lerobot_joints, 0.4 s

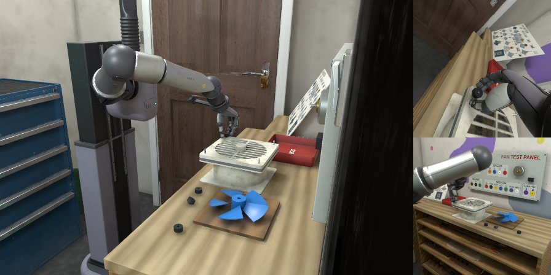R joints 123 43 55 117 -66 -35 -11, 433 -5 108, 0 -2 -100, 33 94 -2, 27, tips 13 20 104, 20 59 105, 6 59 105, -8 33 55. Torso joints 697. Base. Camera 803 -1007 463, -38 86 -33, 91 41 0
{"j1.pos": 122.7, "j2.pos": 43.1, "j3.pos": 55.4, "j4.pos": 116.8, "j5.pos": -66.5, "j6.pos": -34.9, "j7.pos": -11.4, "grip.pos": 34, "thumb_x.pos": 12.6, "thumb_y.pos": 19.7, "thumb_z.pos": 104.1, "index_x.pos": 20.4, "index_y.pos": 59.3, "index_z.pos": 105.2, "middle_x.pos": 5.6, "middle_y.pos": 59.5, "middle_z.pos": 105.4, "ring_x.pos": -8.1, "ring_y.pos": 33.4, "ring_z.pos": 54.8, "t1.pos": 697.2, "forward.pos": 0.0, "left.pos": 0.0, "turn_left.pos": 0.0}

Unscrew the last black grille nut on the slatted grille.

{"j1.pos": 139.6, "j2.pos": 31.4, "j3.pos": 40.5, "j4.pos": 126.9, "j5.pos": -103.1, "j6.pos": -28.6, "j7.pos": 63.6, "grip.pos": 34, "thumb_x.pos": 12.8, "thumb_y.pos": 19.6, "thumb_z.pos": 104.2, "index_x.pos": 20.3, "index_y.pos": 59.8, "index_z.pos": 105.3, "middle_x.pos": 5.6, "middle_y.pos": 59.5, "middle_z.pos": 105.4, "ring_x.pos": -8.1, "ring_y.pos": 33.5, "ring_z.pos": 54.5, "t1.pos": 696.6, "forward.pos": 0.0, "left.pos": 0.0, "turn_left.pos": 0.0}
